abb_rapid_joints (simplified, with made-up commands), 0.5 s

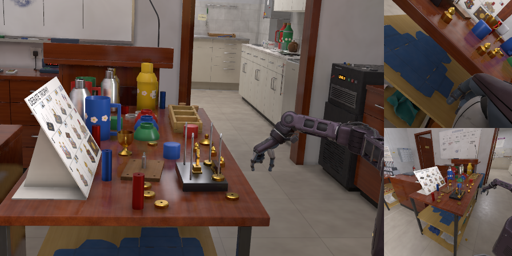R joints 95 66 -91 59 115 -65 -44, 553 -431 718, 0 0 -100, 84 54 0, 33, tips 12 8 104, 12 70 105, 6 37 62, -8 34 56, -18 33 50. Torso joints 359. Base. Camera 65 1130 1245, 43 -87 -23, -89 -46 5
MoveAbsJ [94.7,65.8,-91.4,59.1,114.7,-65.1,-44.0], v10, fine, tool0;
g_MoveTo 33.1;
Set_thumb [12.0,8.0,104.3];
Set_index [12.4,70.4,105.2];
Set_middle [5.6,36.9,62.3];
Set_ring [-8.2,33.6,55.5];
Set_little [-17.9,33.0,50.3];
Set_torso [358.7];
Set_base [0.0,0.0,0.0];

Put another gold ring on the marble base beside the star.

MoveAbsJ [96.3,65.7,-92.7,58.9,115.1,-65.7,-43.8], v150, fine, tool0;
g_MoveTo 33.5;
Set_thumb [12.1,7.8,104.3];
Set_index [12.4,71.0,105.0];
Set_middle [5.5,36.9,61.9];
Set_ring [-8.3,33.6,55.3];
Set_little [-17.3,32.9,49.8];
Set_torso [305.7];
